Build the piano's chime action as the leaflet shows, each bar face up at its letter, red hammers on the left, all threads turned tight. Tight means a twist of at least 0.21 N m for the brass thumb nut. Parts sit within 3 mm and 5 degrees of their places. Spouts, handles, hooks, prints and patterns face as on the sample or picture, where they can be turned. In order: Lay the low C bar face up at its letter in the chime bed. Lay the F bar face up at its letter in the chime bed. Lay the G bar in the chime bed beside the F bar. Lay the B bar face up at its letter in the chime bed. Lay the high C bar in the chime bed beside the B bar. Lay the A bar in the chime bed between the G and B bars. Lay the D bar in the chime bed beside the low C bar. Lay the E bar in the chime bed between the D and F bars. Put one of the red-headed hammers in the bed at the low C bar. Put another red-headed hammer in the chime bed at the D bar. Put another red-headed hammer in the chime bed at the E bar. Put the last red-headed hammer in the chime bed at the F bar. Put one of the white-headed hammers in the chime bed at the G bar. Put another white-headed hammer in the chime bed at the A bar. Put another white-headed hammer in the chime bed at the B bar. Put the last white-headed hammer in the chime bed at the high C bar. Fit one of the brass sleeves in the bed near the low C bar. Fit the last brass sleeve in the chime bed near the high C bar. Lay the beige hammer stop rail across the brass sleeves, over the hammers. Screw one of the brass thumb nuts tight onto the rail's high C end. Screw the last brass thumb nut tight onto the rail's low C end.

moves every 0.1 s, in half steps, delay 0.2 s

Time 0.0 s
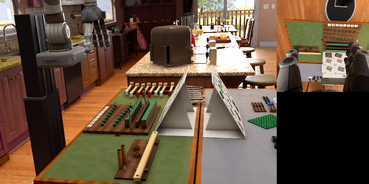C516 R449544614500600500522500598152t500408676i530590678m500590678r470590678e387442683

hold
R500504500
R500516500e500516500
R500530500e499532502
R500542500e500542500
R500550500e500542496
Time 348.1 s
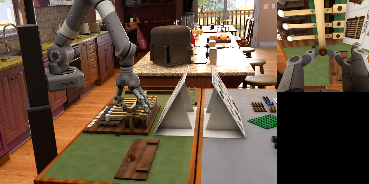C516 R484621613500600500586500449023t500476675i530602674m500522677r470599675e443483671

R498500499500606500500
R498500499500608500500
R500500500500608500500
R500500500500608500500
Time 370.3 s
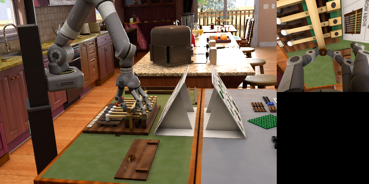C516 R484622613500600500588500452023t500476675i530596676m500522677r470595676e443483669

R497498496499506502500
hold
hold
Rt500519492m500470487
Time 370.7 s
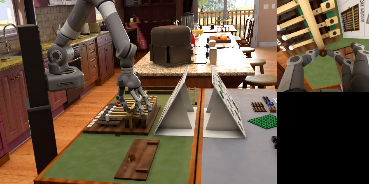C516 R485622614500600500583500444022t500477675i530596676m500522677r470595676e444483671

Rt500507498m500489497
Rt500499500m500501500
Rt500498500m500502500
Rt500497500m500502500
Rt500496500m500503500
Rt500495500i500514493m500504500r500514493
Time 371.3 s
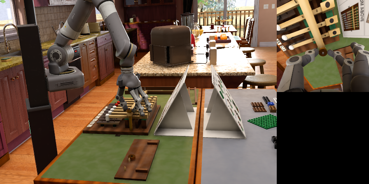C516 R484622613500600500583500444028t500474676i530596676m500525678r470595676e444483671

Ri500520489r500520489
Ri500519488r500522486
Ri500513490r500515489
Ri500510492r500510492
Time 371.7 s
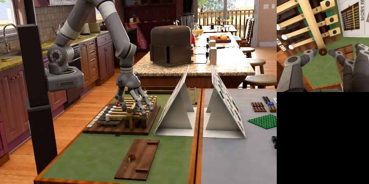C516 R484622613499600500583500444037t500469676i530613666m500529678r470613666e444483671

Ri500507494r500506495
Ri500504496r500504497
Ri500502498
R500496500r500501499
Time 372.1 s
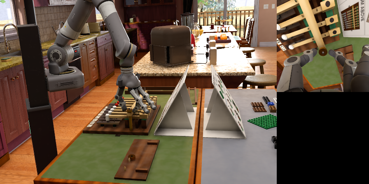C516 R484622613499600500583500444037t500469676i530623658m500529678r470624658e444483671

R500486500
R497474496
R493458484500496500500r500503497
R487450465500494500500
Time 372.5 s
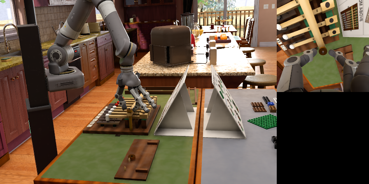C516 R484620613500600500583500444037t500469676i530625657m500529678r470622659e443482671

R478464437500490500500
R473486414500486500500
R478506400500484500500
R485516400500484500500
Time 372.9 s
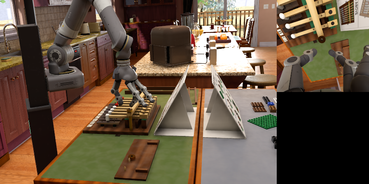C516 R480611603500600500586500449037t500469676i530625657m500529678r470622659e439480669

R493522402500484500500
R499524403500484500500
R507528403498484499500
R515532405498484499500
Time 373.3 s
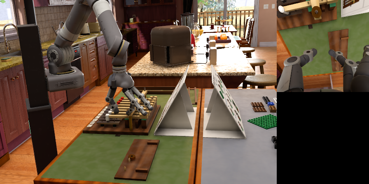C516 R478616578499600501592501462037t500469676i530625657m500529678r470622659e444489651

R522536409498484499500
R527538412498484499500
R531542421498486499500
R531544433499490497500
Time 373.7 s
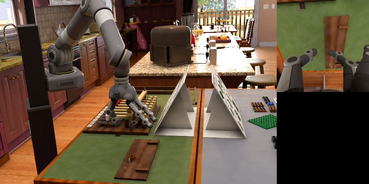C516 R482623558499600501596501474037t500469676i530625657m500529678r470622659e449504636

R526544450499492497500
R518538469497494498500
R511528485
R505518496
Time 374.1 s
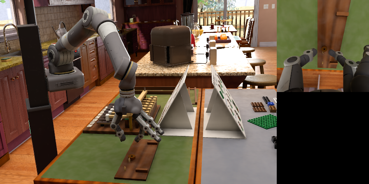C516 R487633546499600501598501480037t500469676i530625657m500529678r470622659e451517625

R501508498
R500502500500500500500
R501500503
hold
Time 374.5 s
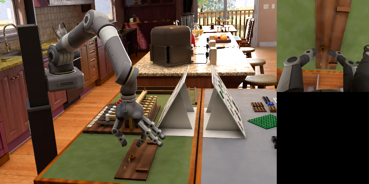C516 R488635546500600500598500480037t500469676i530625657m500529678r470622659e452519625

hold
R500500500
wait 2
R498510495
R497522489
R497536485
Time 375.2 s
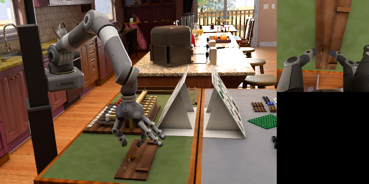C516 R488635546500600500598500480037t500469676i530625657m500529678r470622659e452519625

R497540485
R498538492
R499530497
R498522499
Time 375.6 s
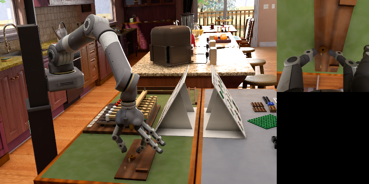C516 R487642543499600500598501480037t500469676i530625657m500529678r470622659e452525621

R498514499e506510501
R500508500
hold
hold
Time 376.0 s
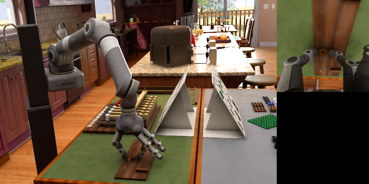C516 R487648542500600500598500480037t500469676i530624657m500529678r470622659e453529620

Rt500504500m500496500r500503498
hold
Rt500504500m500495500
Rt500504500m500496500
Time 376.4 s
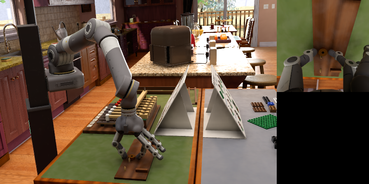C516 R487648542500600500598500480036t500469676i530624657m500528678r470623659e453529620

Rt500504500m500496500
Rt500502500i500499501m500496499r500499501
R500500500t500504499i500494505m500493498r500493506
R500494500i500493506
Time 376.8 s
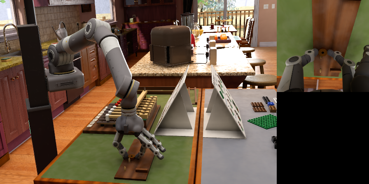C516 R487648542500600500598500480027t500474676i530624657m500524678r470624657e453529620

R500486500t500505499i500492506m500492498r500492506
R500474500i500492506m500493498r500492506
R500468500i500492506r500492506
R500470500i500492505r500492505
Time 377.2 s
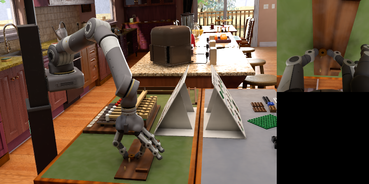C516 R487647542500600500598500480026t500474676i530618662m500523678r470618663e453528621

R500478500i500492505r500492505
Ri500492505r500492505
Ri500493504r500493504
hold
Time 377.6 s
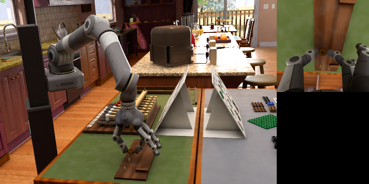C516 R487641542500600500598500480025t500474676i530608669m500523678r470608670e452524622

hold
R500486504500498500500
R500470509500496500500
R503450527500488500500
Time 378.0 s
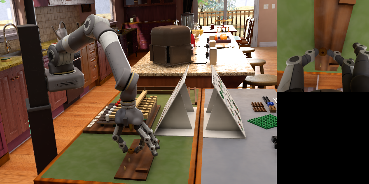C516 R487640542500600500598500480025t500474676i530601673m500523678r470601673e452524622

R505440549500478500500
R507440566500468500500
R506450575502464501500
R507460577502464501500
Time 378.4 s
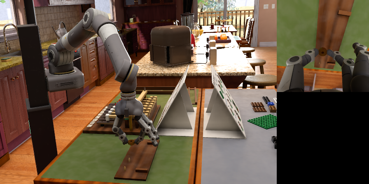C516 R488631548500600500599500490025t500474676i530601673m500523678r470601673e451515627

R509466578502462501500
R508470580502462501500
R507474577501462503500
R507478577502464501500
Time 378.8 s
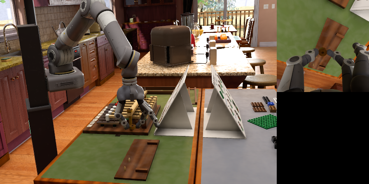C516 R490621567500600500598500522025t500474676i530601673m500523678r470601673e446498640

R509478578502464501500
R507480577502464501500
R507482577502462501500
R509484578502462501500
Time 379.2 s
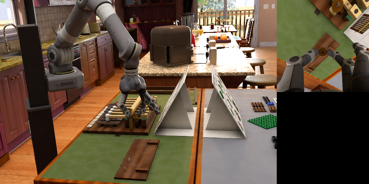C516 R491616584500600500588500548025t500474676i530601673m500523678r470601673e442489649

R507484577500462500500
R507486577502464501500
R507488577502464501500
R509488578502464501500
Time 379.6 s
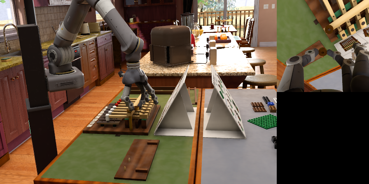C516 R493613599500600500572500569025t500474676i530601673m500523678r470601673e438484655

R508488580502462501500
R507490577502462501500
R507492577502464501500
R507492577500464500500
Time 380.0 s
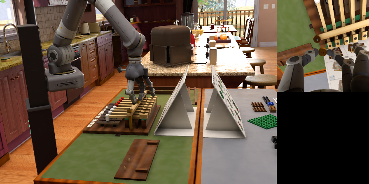C516 R494610616499600500550500587025t500474676i530601673m500523678r470601673e433479662

R507492577500464500500
R507492577502462501500
R510494577503462499500
R507496577503464499500
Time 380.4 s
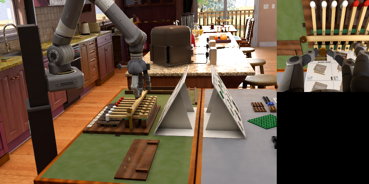C516 R496609634499600500524500597025t500474676i530601673m500523678r470601673e430476668

R506494579502464501500
R507496577502462501500
R510498577502462501500
R509498578502464501500
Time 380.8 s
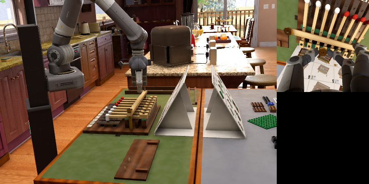C516 R497608651499600501495499600025t500474676i530601673m500523678r470601673e427474673

R506498579501464498500
R507500577501464498500
R507500577503462499500
R509502578502462501500
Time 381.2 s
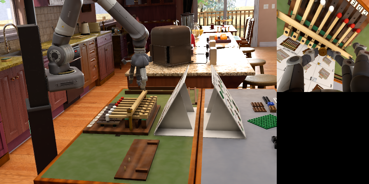C516 R499607668499600501467499594025t500474676i530601673m500523678r470601673e426473677

R509504578502464501500
R507506577503464499500
R508508576501464498500
R506512570501466498500
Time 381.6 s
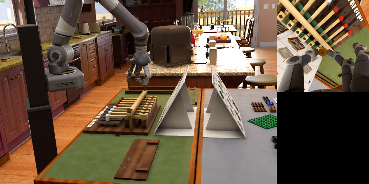C516 R501608685498600501442498581025t500474676i530601673m500523678r470601673e428473680

R506516563502468501500
R504518550502476501500
R504518537501484498500
R502516522501490498500
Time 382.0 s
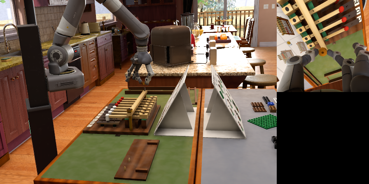C516 R502610701498600501422498563025t500474676i530601673m500523678r470601673e432475683

R500512509
hold
R500502500
R500500500500500500500
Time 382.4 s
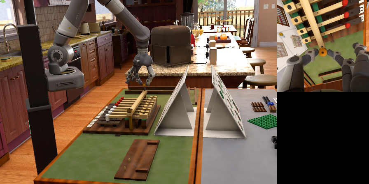C516 R503614706498600501417498556025t500474676i530601673m500523678r470601673e436477684

hold
hold
R501502498
R504504497501500503500
R503506499
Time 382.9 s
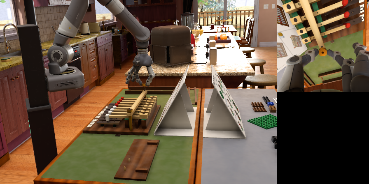C516 R503614706498600501417498556025t500474676i530601673m500523678r470601673e436477684

R500506500
R498506499
R498506499
R500508500
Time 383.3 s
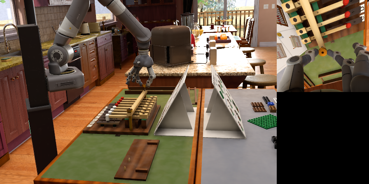C516 R503616706497600502417497556025t500474676i530601673m500523678r470601673e437478684

R500506500
hold
R500502500
hold
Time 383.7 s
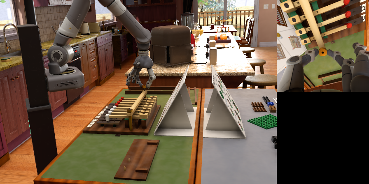C516 R503617706497600502417497556025t500474676i530601673m500523678r470601673e438478684

hold
hold
R499504502t500506498i500499501m500492498
R499508502499500497500t500509497i500497502m500489497r500497501
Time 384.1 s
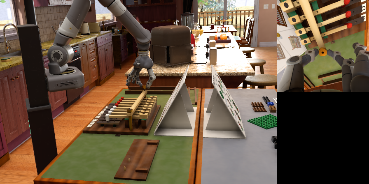C516 R503618706497600502417497556025t500474676i530601673m500523678r470601673e439478684

R500512500497500496500i500496502m500488497r500496502
R500510500497498496500t500509497i500495502m500487496r500496502
R499508502r500497502
R498506499499502497500
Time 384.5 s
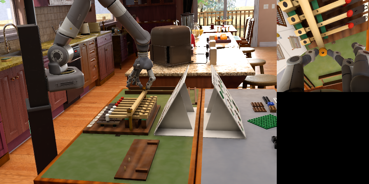C516 R503620706499600501417499556024t500475675i530598675m500523678r470598675e439479685

R500502500498512499500
R499500502500526500500e498498515
R499500502500558500500
R499498502500590500500
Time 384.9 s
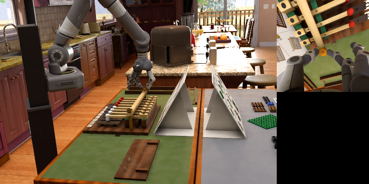C516 R503621706500600500421500561024t500475675i530596676m500522678r470596676e439479686

R499500502500604500500
R499500502500604500500
R499498502500604500500
R500500500500606500500
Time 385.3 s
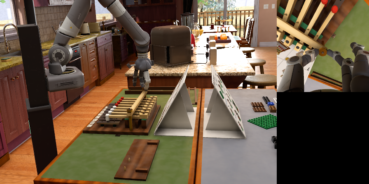C516 R503621706500600500476500597024t500475676i530596676m500522678r470596676e439478691

R500500500500606500500
R498498499500604500500
R498498499500604500500
R498500499500606500500
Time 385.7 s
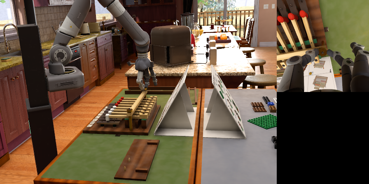C516 R503621706500600500553500585024t500475676i530596676m500522678r470596676e438478696

R498500499499606502500
R498498499499604502500
R498498499500604500500
R498500499500604500500e493506537
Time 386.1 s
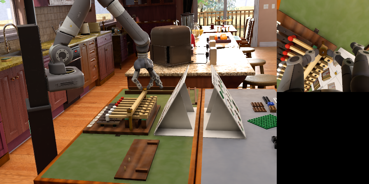C516 R503621706500600500598500521024t500475675i530596676m500523678r470596676e437479702

R498500499500604500500
R498498499500606500500
R498498499500606500500
R497500501499604502500
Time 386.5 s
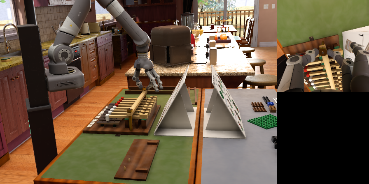C516 R503621706500600500583500444024t500475675i530596676m500523678r470596676e435480710

R497500501499604502500
R498498499500604500500
R497498501500604500500
R497500501500604500500
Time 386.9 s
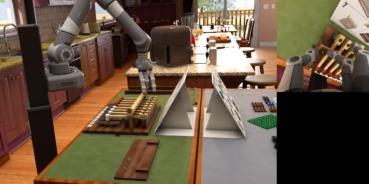C516 R503621706500600500517500401024t500475675i530596676m500523678r470596676e434482718

R497500501500604500500
R497498501500604500500
R497498501499604502500
R499500502499606502500
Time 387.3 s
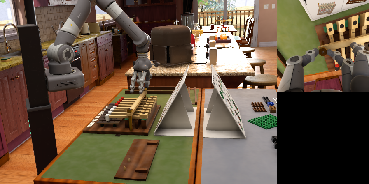C516 R503621706500600500441500419024t500475675i530596676m500522678r470596676e433486727

R499500502500606500500
R497498501500598500500
R497498501500560500500
hold
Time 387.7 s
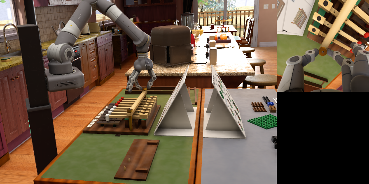C516 R503621706500600500401500486024t500475676i530596676m500522678r470596676e431493739

hold
hold
R499500502500496500500t500505499m500494498
R500500500500488500500t500499500m500499500
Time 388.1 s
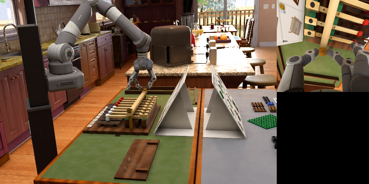C516 R503621706500600500400500504024t500475676i530596676m500522678r470596676e431496744

R500498500500472500500t500498500m500501500
R498498499500452500500t500497500m500503500
R498498499500424500500t500497500m500503500
R499498497500404500500
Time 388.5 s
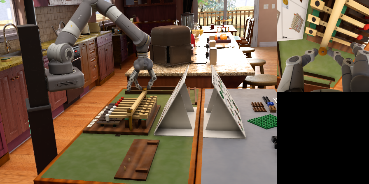C516 R503620707500600500401500489028t500473676i530596676m500524679r470596676e431495742

R501498498500396500500i500505498m500503500r500505497
R500498500500394500500i500515492r500517491
R500500500500396500500i500517490r500522487
R500500500500396500500i500516490r500519487
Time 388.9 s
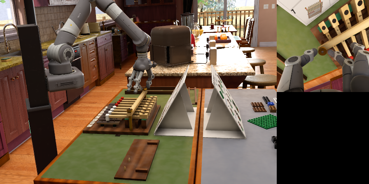C516 R503620706500600500433500426033t500470676i530598675m500527679r470598675e432488732

R500500500500394500500i500514490r500512490
R500498500500394500500i500511491r500505496
R500498500502396501500i500507494r500505496
R500500500502396501500i500504496r500505496
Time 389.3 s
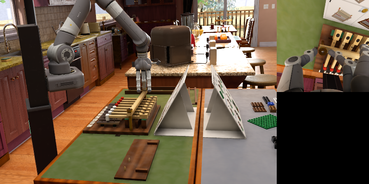C516 R503620706500600500508500400035t500470676i530619662m500528679r470619662e433483721

R500500500500396500500r500504496
R500500500500396500500
R500500500500396500500r500502498
R500500500500394500500i500501500
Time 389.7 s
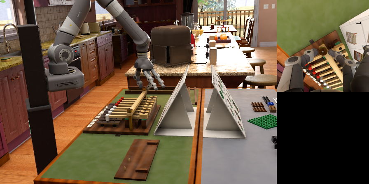C516 R503620706500600500583500445035t500470676i530624657m500528679r470623658e435480710

R498500499500394500500
R498498499500396500500
R500498500500396500500
R500500500500396500500
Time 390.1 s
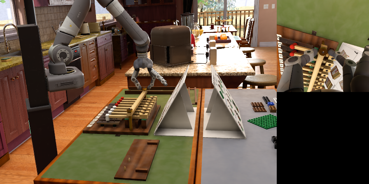C516 R503620706500600500599500513035t500470676i530626656m500528679r470625657e436479705

R500500500500396500500
R500500500499396502500
R501500498499394502500
R500502500500394500500
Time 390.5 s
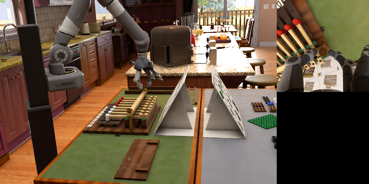C516 R503620706500600500551500586035t500470676i530625657m500528679r470625657e437478697

R500500500502396501500
R498500499500396500500
R501500498500396500500e504502481
R500502500500396500500
